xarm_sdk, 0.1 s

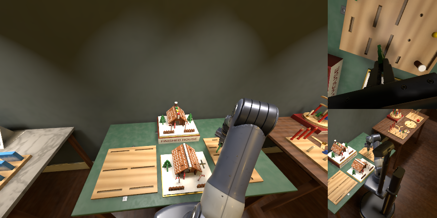R 458 -307 127, 2 -3 -100, -81 -59 0, 8. Base. Camera 28 143 782, 81 -9 -59, -11 -99 0
arm.set_servo_cartesian([458.4, -307.0, 127.4, -179.9, -2.0, -54.0])
arm.set_gripper_position(59)
base.move(0.0, 0.0, 0.0)

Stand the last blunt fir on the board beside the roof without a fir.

arm.set_servo_cartesian([438.1, -268.3, 127.1, -179.9, -2.8, -39.3])
arm.set_gripper_position(51)
